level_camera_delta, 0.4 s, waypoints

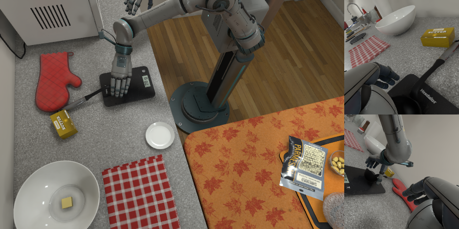R -82 677 810, -21 94 -27, -58 -35 -74, 93, tips 15 -10 122, 21 103 119, 4 105 123, -13 105 119, -28 102 98. L -176 788 513, -22 98 -2, -2 2 100, 93, tips 15 14 120, 21 -108 116, 4 -109 121, -13 -110 117, -28 -105 96. Camera 849, 7 90 42, 100 -8 0

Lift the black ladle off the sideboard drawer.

R500500500 L502497501503509492500t500500500i500500500m500500500r500500500l500500501
